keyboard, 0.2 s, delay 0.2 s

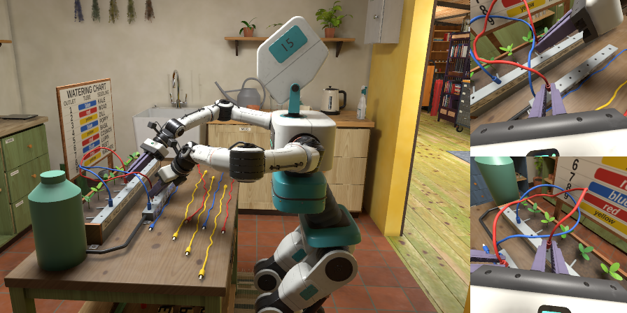R -393 450 1309, -62 62 -47, -61 0 80, 12. L -285 488 1244, -61 69 39, 55 1 84, 12. Base. Camera 570, 0 27 96, 100 -1 0

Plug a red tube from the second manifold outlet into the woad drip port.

R> f6 x12 L> f6 x11
